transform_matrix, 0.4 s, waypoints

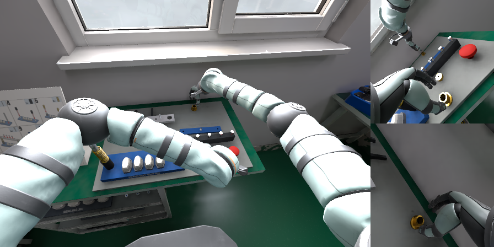R 706 -165 65, 0 1 -100, 97 23 0, 42, tips 13 12 105, 21 67 105, 6 67 105. L 376 -134 65, 0 -1 -100, -100 2 0, 41, tips 13 -12 105, 20 -66 106, 6 -66 105. Base. Head -9 41. Camera 151 -15 551, 64 -12 -76, -16 -99 2
right matrix: -0.230 0.973 0.000 0.706 0.973 0.230 0.006 -0.165 0.006 0.001 -1.000 0.065; gripper: 0.042; thumb: 0.013 0.012 0.105; index: 0.021 0.067 0.105; middle: 0.006 0.067 0.105
left matrix: -0.024 -1.000 0.003 0.376 -1.000 0.024 -0.006 -0.134 0.006 -0.003 -1.000 0.065; gripper: 0.041; thumb: 0.013 -0.012 0.105; index: 0.020 -0.066 0.106; middle: 0.006 -0.066 0.105
base: 0.000 0.000 0.000
head: -0.161 0.715

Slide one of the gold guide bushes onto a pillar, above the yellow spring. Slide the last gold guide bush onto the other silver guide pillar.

right matrix: -0.230 0.973 0.000 0.706 0.973 0.230 0.006 -0.164 0.006 0.001 -1.000 0.066; thumb: 0.013 0.013 0.105
left matrix: -0.024 -1.000 0.003 0.376 -1.000 0.024 -0.006 -0.132 0.006 -0.003 -1.000 0.066; gripper: 0.042; middle: 0.006 -0.067 0.105
